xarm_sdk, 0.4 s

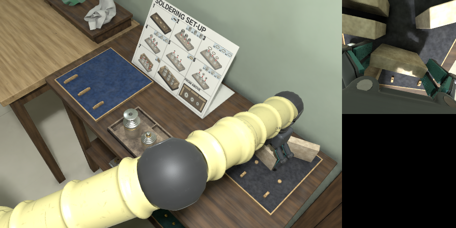R 826 -614 65, 0 0 -100, -30 -95 0, 112. Camera 199 -687 977, 49 36 -79, 60 -80 0
arm.set_servo_cartesian([826.1, -614.1, 64.7, -179.9, -0.1, -17.5])
arm.set_gripper_position(850)

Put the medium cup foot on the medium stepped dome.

arm.set_servo_cartesian([826.5, -613.4, 96.2, -180.0, -0.1, -17.5])
